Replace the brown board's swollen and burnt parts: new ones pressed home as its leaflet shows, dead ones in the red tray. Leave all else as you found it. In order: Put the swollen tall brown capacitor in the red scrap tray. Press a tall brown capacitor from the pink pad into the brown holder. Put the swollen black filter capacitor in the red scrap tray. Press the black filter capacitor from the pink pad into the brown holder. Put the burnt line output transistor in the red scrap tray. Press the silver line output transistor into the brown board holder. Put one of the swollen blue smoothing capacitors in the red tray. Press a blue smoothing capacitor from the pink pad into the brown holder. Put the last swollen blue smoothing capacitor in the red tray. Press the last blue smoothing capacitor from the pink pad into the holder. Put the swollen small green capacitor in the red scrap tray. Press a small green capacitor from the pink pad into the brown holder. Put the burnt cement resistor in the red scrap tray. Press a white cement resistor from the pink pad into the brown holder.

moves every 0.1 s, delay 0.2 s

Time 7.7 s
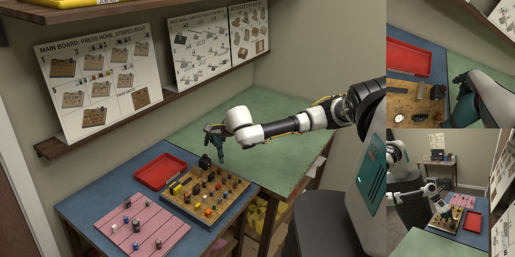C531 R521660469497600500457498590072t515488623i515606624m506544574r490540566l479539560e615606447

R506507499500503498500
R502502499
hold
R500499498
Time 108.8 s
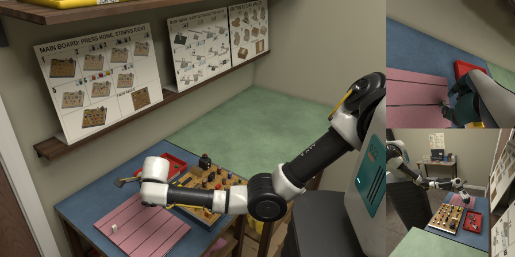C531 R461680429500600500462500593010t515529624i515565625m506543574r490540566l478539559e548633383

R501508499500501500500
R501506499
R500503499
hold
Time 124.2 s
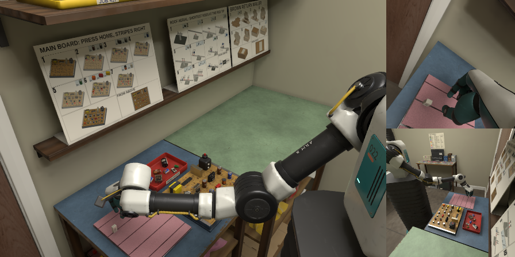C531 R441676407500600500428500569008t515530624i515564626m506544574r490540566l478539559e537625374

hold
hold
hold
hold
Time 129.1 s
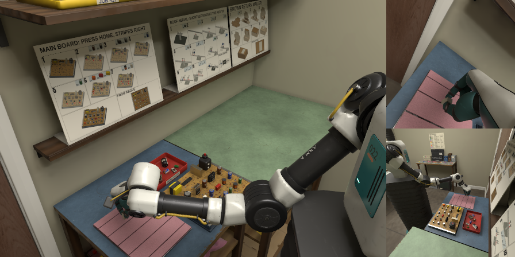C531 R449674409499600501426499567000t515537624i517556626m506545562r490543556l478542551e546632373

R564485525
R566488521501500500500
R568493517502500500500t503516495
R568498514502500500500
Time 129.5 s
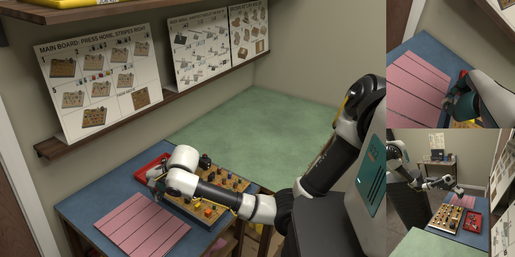C531 R475667421498600503426497568000t515537624i517556626m506545562r490543556l478542550e567643379

R568506510502501500500
R565512507
R556516503
R542518501501500500500
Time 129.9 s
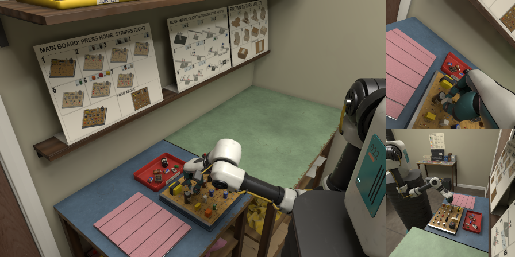C531 R504667427497600505427494568000t515537624i517556626m506545562r490543556l478542550e596647387

R525518499
R511514499
R503510499t504515494
R500506500
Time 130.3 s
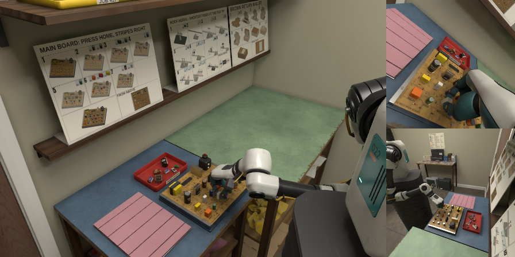C531 R524675428496600506427493568000t515537624i517556626m506545562r490543556l478542550e620642391

R499503500
hold
hold
hold
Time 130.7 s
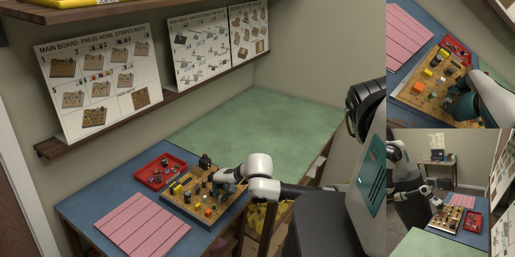C531 R525678429497600506427493568000t517537624i517556626m506545562r490543556l478542550e622641391

hold
hold
R498499498
hold
R498499499
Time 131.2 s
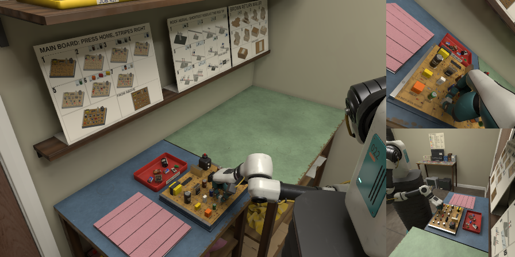C531 R525678429497600506427493568000t517537624i517556626m506545562r490543556l478542550e622641391

hold
hold
hold
R500499500500499500500
hold
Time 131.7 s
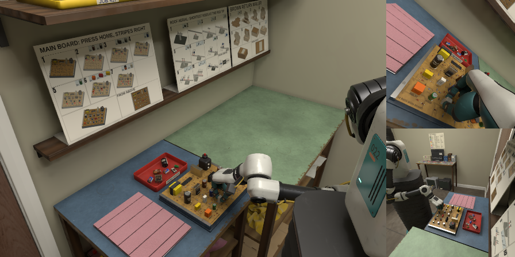C531 R524678428497600506427493568000t517537624i517556626m506545562r490543556l478542550e621642391

R500500500500499500500
R500501499
R499502499
R499502499
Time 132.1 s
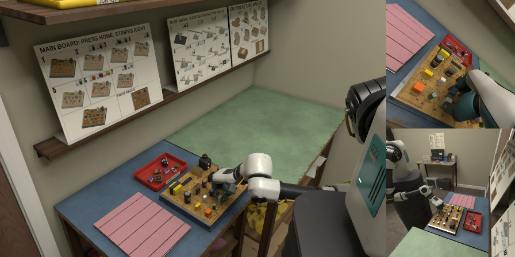C531 R524678429497600506426493567000t517537624i517556626m506545562r490543556l478542550e622641392

R499502499
R500503499
R499503499
R499503499
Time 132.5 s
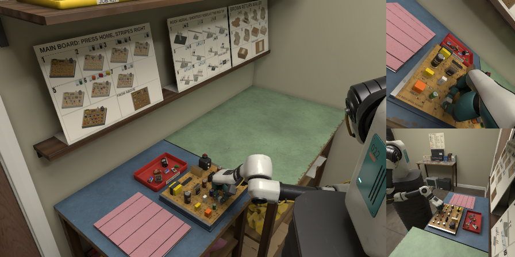C531 R524680429497600506426493567000t517537624i517556626m506545562r490543556l478542550e622641392

hold
R499499499
hold
hold
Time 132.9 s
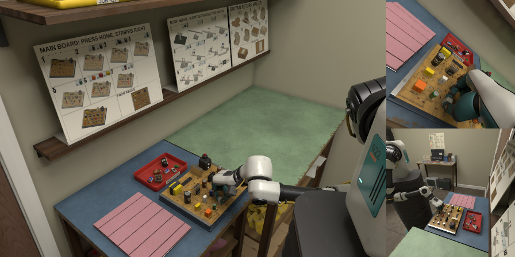C531 R524680429496600506426493567000t516537624i517556626m506545562r490543556l478542550e622641391

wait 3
R499499499t502510497i501490496
R499498499t500502499i500498499
Rt500498500i500501500
R499497499t500496500i500503500
R499493499t500494500i499507500m500500501r500499501l500500501
R499489499t500493500i499508499m500499505r500498504l500499504
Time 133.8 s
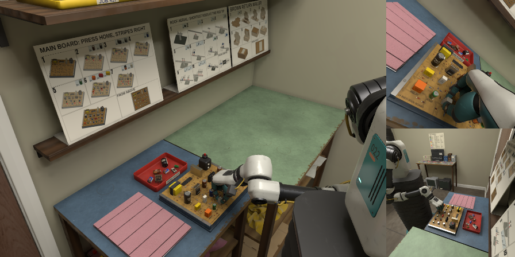C531 R524680429497600506426493567001t516535624i517558626m506545562r490543556l478542550e622641391

R499483499t499496500i498505500m500499504r500499503l501497504
R500477499t499499500m500499507r500498506l500499504
R499472499m500500503r500499504l500500502
R499468499i500499500r500500504l500500502
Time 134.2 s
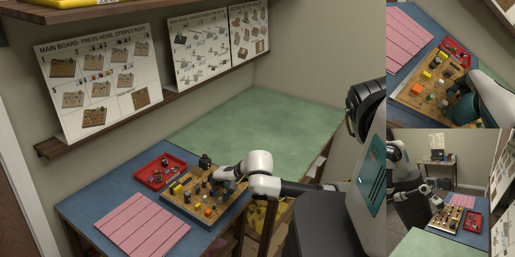C531 R524674429496600506426493567011t516529624i515565625m507544566r490542559l478540554e622641393

R499467499m500500502r499500503
R499469499m500501503l501500502
R499472499m500500502r500500502
R499477499m500500502r500500502l500500502
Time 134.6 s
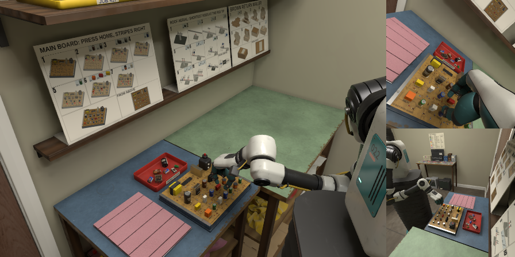C531 R524661429496600506426493567010t515529624i515565626m507544570r490541564l478540557e620641397

R499484499m500500502
R499490499
Rm499500502l501500501
hold
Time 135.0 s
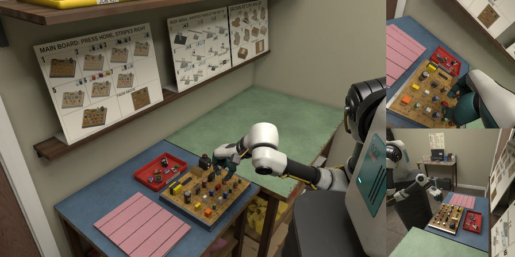C531 R525653429496600506426493567010t515529624i515565626m507544573r490541566l478540559e617640402

Rl501499501
hold
hold
hold
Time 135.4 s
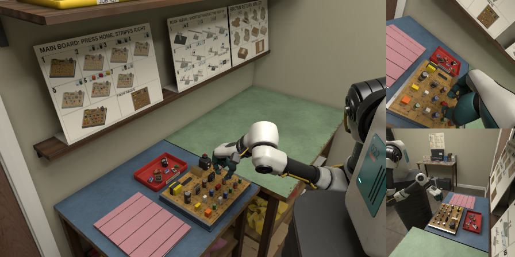C531 R525652429497600506426493567010t515529624i515565626m506544574r490541567l479539560e617640403

hold
hold
hold
hold
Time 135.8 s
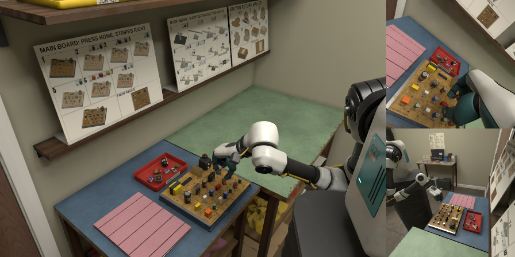C531 R525652429497600506426493567010t515529624i515565626m506544574r490541567l479539560e616640403

done
